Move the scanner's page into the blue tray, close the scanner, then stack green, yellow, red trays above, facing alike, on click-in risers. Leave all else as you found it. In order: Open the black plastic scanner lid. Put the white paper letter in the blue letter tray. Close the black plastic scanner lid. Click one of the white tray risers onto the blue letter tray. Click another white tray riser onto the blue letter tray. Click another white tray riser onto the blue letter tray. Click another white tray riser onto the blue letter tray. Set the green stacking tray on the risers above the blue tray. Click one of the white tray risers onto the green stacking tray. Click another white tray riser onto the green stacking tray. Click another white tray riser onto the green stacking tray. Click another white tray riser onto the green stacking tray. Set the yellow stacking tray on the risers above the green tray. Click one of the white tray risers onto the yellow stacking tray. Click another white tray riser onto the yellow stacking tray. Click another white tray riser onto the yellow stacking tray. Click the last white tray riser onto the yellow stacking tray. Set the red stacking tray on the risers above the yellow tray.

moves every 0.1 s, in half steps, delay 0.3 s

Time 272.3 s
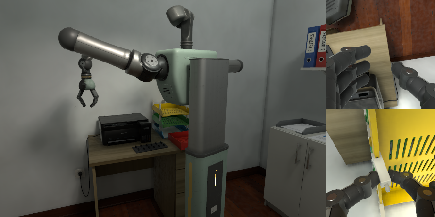C511 R552580700473590534407485465006t500491641i523577645m500515646r477577645e633500639 L388554551500600500401500489029t500524645i523478646m500478647r477477646e402472481

hold
hold
hold
hold
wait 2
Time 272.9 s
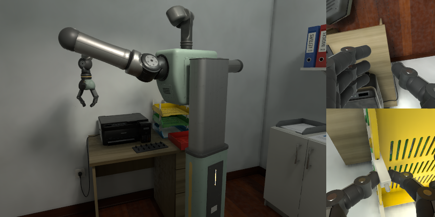C511 R552581700473590534407485465006t500491641i523577645m500515646r477577645e633500639 L388554551500600500401500489029t500524645i523478646m500478647r477477646e402472481

R507520495
R509516496
R508510498
R509504496
R506498497
R505492496
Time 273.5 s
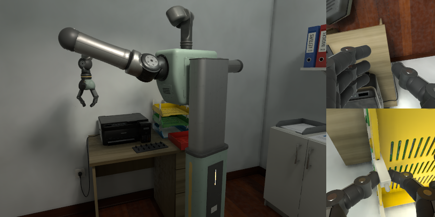C511 R552581700473590534407485465006t500491641i523577645m500515646r477577645e633500638 L388554551500600500401500489029t500524645i523478646m500478647r477477646e402472481

R504490498
R501488498
R500494496
R501500494
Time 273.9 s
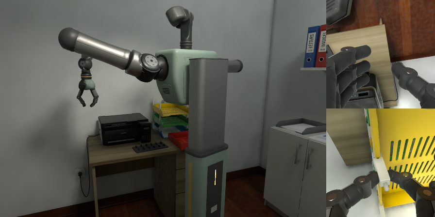C511 R552580700474591533407486465006t500490642i523577645m500514646r477577645e633500638 L388554551500600500401500489029t500524645i523478646m500478647r477477646e402472480

R503506495
R503510495
R505516496
R505522496
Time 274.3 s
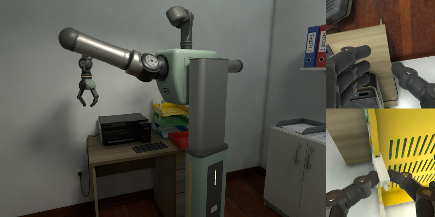C511 R552579700474591533407486466006t500490642i523577645m500514646r477577645e633500638 L388554551500600500401500489029t500524645i523478646m500478647r477477646e402472480

R506528497
R507532495
R507532495
hold
